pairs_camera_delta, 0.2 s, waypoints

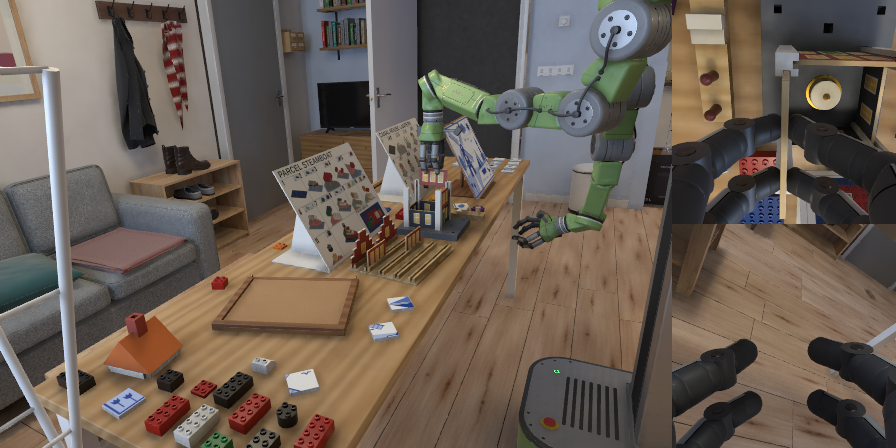R 675 40 1663, -64 23 74, 32 -79 52, 29, tips 18 -23 147, 18 22 147, -18 22 147, -18 -22 147. L 304 -172 1419, 6 94 34, -49 32 -81, 0, tips 19 7 147, 18 -7 147, -18 -7 146, -18 7 146. Base. Camera 1278, -7 -94 -34

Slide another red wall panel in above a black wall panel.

R: position x=+0 y=+0 z=-1 rotation rx=+0.4 ry=-0.2 rz=-0.3 grip=+1 thumb thumb_x=+0 thumb_y=+0 thumb_z=+0 index index_x=+0 index_y=+0 index_z=+0 middle middle_x=+0 middle_y=+0 middle_z=+0 ring ring_x=+0 ring_y=+0 ring_z=+0 | L: position x=+2 y=+48 z=+16 rotation rx=+0.9 ry=+0.2 rz=-0.7 grip=+1 thumb thumb_x=+0 thumb_y=-17 thumb_z=-8 index index_x=+0 index_y=+25 index_z=-14 middle middle_x=+0 middle_y=+24 middle_z=-14 ring ring_x=+0 ring_y=-23 ring_z=-14 | base forward=+0 left=+0 turn_left=+0.0
